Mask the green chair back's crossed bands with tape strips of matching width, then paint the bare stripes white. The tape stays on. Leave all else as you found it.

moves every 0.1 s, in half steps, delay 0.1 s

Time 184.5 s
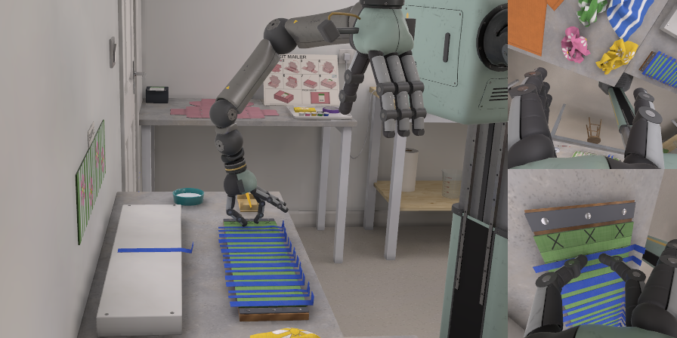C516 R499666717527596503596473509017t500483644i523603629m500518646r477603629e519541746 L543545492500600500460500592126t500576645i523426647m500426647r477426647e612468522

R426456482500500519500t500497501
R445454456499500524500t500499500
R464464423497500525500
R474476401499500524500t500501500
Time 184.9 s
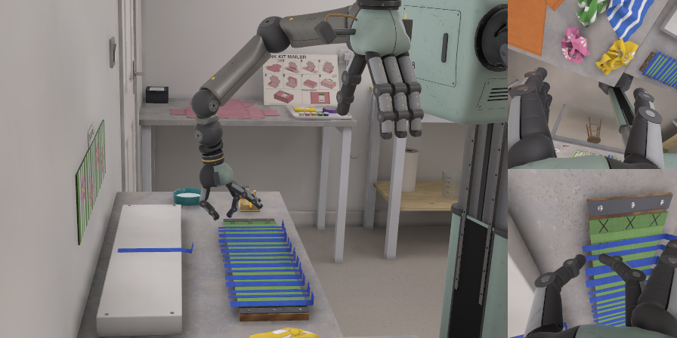C516 R482660711516599502598484510019t500480645i523603629m500518646r477603629e516539742 L542545492501600500461500592126t500576645i523426647m500426647r477426647e612468522

R479486393499500522500
R478488389496500521500
R479488393496500521500
R482488394496500521500
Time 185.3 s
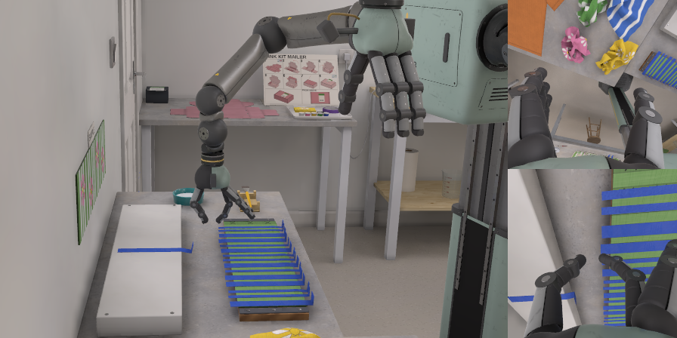C516 R476656688499600501599501510019t500481645i523603629m500518646r477603629e512540736 L542545492501600500460500592126t500576645i523426647m500426647r477426647e612468522

R483488396498500520500e469510434
R480494399498500520500e471508433
R477502413498500520500e476514435
R479518443498500513500e485520448
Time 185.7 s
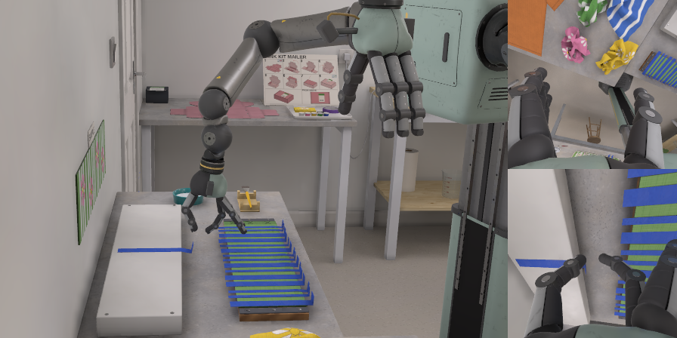C516 R471654665484599499598516510019t500481645i523603629m500518646r477603629e506542724 L542545492501600500461500592126t500576645i523426647m500426647r477426647e613468522

R484528477
R491520496
R499506503
hold
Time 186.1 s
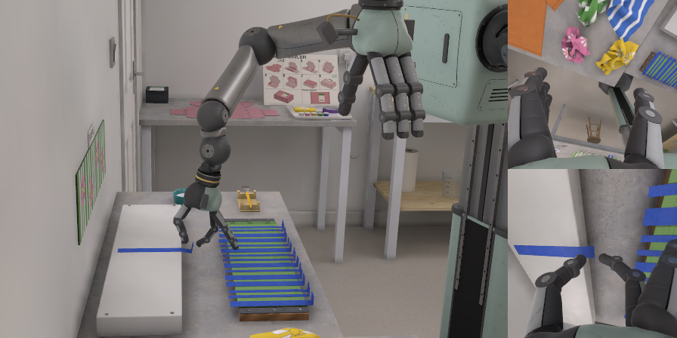C516 R467659657479598499597521510019t500481645i523603629m500518646r477603629e504545716 L542545492501600500460500592126t500576645i523426647m500426647r477426647e612468522

hold
hold
hold
hold
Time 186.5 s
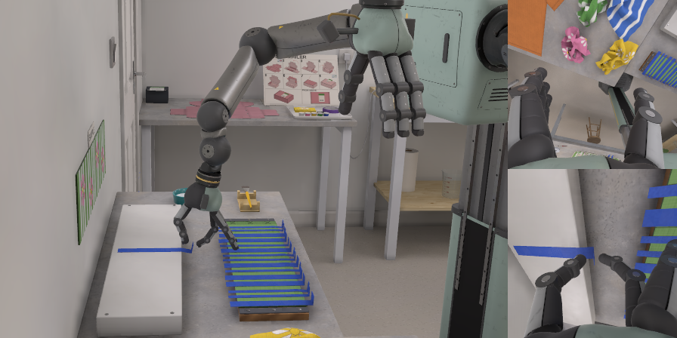C516 R467659657478598498597522510019t500481645i523603629m500518646r477603629e504545716 L542545492501600500460500592126t500576645i523426647m500426647r477426647e613468522

R501498502
hold
hold
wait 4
R499510503t500503500m500497500
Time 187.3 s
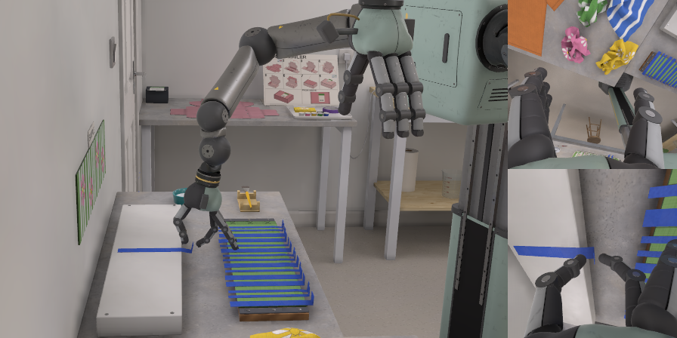C516 R467659657479598498597522510019t500481645i523603629m500518646r477603629e504545716 L542545492501600500461500592126t500576645i523426647m500426647r477426647e612468522

R497518502t500505500m500495500
R498514501t500505500
Rt500505500m500495500
Rt500505500m500495500
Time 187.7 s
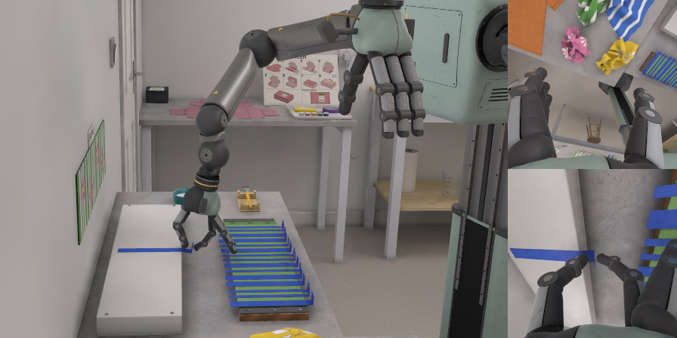C516 R466662658479598498597521510011t500485645i523603629m500514646r477603629e504547715 L542545492501600500460500592126t500576645i523426647m500426647r477426647e612468522

Rt500505500m500495500
Rt500505500m500495500
Rt500505500m500501500
Rt500501499m500497498r500499501
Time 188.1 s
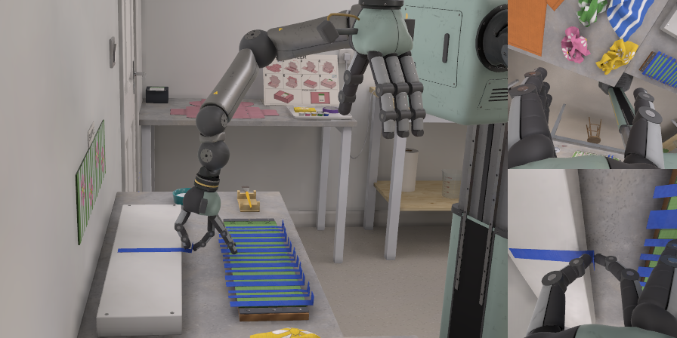C516 R466662658479598498597521510002t500490645i523603629m500510647r477603629e504547715 L542545492501600500461500592126t500576645i523426647m500426647r477426647e612468522

Rt500504498i500498502m500491496r500496503
Rt500507496i500495504m500484493r500494505
R498496501t500510495i500492506m500481491r500494505
R491482501i500494505r500494505
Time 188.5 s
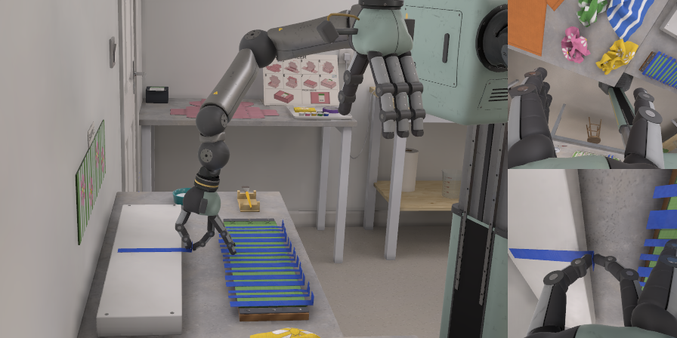C516 R466662658479598498597521510000t500493644i523601631m500508646r477600631e504547715 L542545492501600500461500592126t500576645i523426647m500426647r477426647e612468522

R481466500i500494505r500494505
R464450499i500493505r500493505
R456440497r500493504
R446430496r500493504
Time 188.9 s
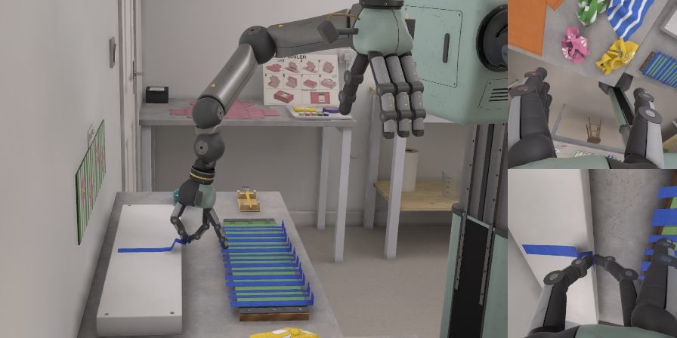C516 R462655657478598498597522510000t500494644i523592638m500507646r477593637e504544716 L542545492501600500460500592126t500576645i523426647m500426647r477426647e612468522

R440426495i500495503r500493504
R445426494i500495503r500493504
R456428497i500495503r500493504
R478432499e494464490
